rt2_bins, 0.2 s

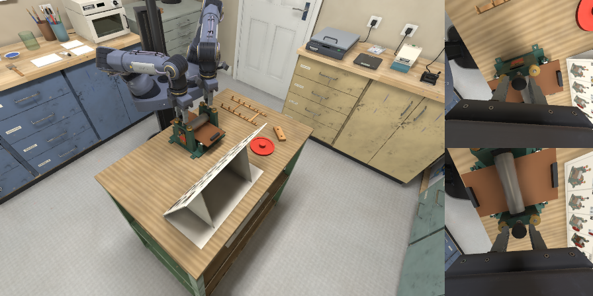R 578 -88 183, 0 0 -100, 97 25 0, 39. L 515 63 183, 0 -1 -100, 100 -2 0, 39. Base. Camera 1276 -287 777, -58 34 -74, 47 88 4

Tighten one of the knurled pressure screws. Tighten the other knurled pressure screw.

0 128 128 128 128 129 160 203 128 128 128 128 128 160 207 128 128 128
